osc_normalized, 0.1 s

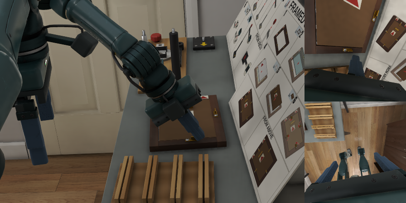R 339 -95 1054, 0 0 -100, 0 -100 0, 110. L 608 176 845, 50 -5 -87, 86 -11 50, 0. Base. Camera 461 -725 1415, 5 88 -47, 99 -11 -9

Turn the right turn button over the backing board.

[0.000, 0.000, 0.000, 0.000, 0.000, 0.000, -1.00, 0.000, 0.000, -0.009, 0.000, 0.000, 0.000, 1.00, 0.000, 0.000, 0.000]
